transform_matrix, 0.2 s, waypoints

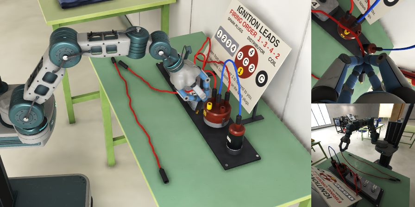R 726 -115 248, 57 0 -82, 26 -95 18, 5, tips 0 -11 158, 14 0 159, 0 13 158, -12 0 158. Base. Camera 476 -1246 1204, 6 75 -65, 100 -8 0
matrix: 0.779 0.261 0.570 0.726 0.316 -0.949 0.003 -0.115 0.541 0.177 -0.822 0.248; gripper: 0.005; thumb: 0.000 -0.011 0.158; index: 0.014 0.000 0.159; middle: 0.000 0.013 0.158; ring: -0.012 0.000 0.158
base: 0.000 0.000 0.000

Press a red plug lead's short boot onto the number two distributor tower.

matrix: 0.669 0.174 0.723 0.746 0.140 -0.984 0.107 -0.101 0.730 0.029 -0.683 0.254; gripper: 0.000; thumb: 0.000 0.014 0.141; index: -0.023 0.000 0.131; middle: 0.000 -0.023 0.131; ring: 0.024 0.000 0.131
